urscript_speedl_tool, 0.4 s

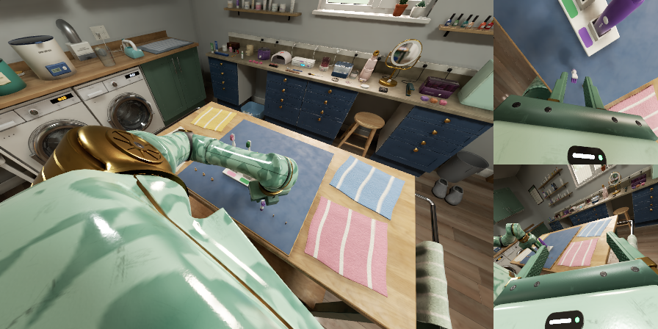R 420 353 -153, 7 4 100, 97 23 -8, 110. L 58 495 284, -5 97 24, 98 0 21, 31. Base. Camera 600, 0 75 66, 100 0 0

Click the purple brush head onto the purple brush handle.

speedl(in_tool([0.000, 0.000, 0.000, 0.00, 0.00, 0.00]), a=5) # right
rq_move(0) # right
speedl(in_tool([-0.026, 0.001, 0.112, 0.01, 0.01, 0.03]), a=5) # left
rq_move(183) # left
set_base([0.000, 0.000, 0.000])
